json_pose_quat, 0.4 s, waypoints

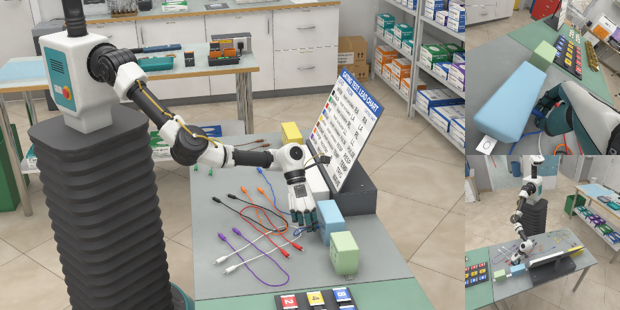R 248 -742 37, 9 -8 -99, -64 -77 0, 7, tips 14 34 125, 24 58 126, 6 55 125, -10 40 66, -21 39 59. Base. Camera -852 -1592 969, 61 66 -44, 71 -70 -6
{"arm": {"position": [0.248, -0.742, 0.037], "rotation": [0.021, 0.939, -0.338, 0.057], "gripper": 0.007, "thumb": [0.014, 0.034, 0.125], "index": [0.024, 0.058, 0.126], "middle": [0.006, 0.055, 0.125], "ring": [-0.010, 0.040, 0.066], "little": [-0.021, 0.039, 0.059]}, "base": [0.000, 0.000, 0.000]}

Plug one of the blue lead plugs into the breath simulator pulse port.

{"arm": {"position": [0.260, -0.748, 0.039], "rotation": [0.021, 0.939, -0.337, 0.059], "gripper": 0.000, "thumb": [0.019, 0.067, 0.110], "index": [0.021, 0.041, 0.119], "middle": [0.005, 0.041, 0.117], "ring": [-0.010, 0.040, 0.061], "little": [-0.020, 0.040, 0.054]}, "base": [0.000, 0.000, -0.001]}
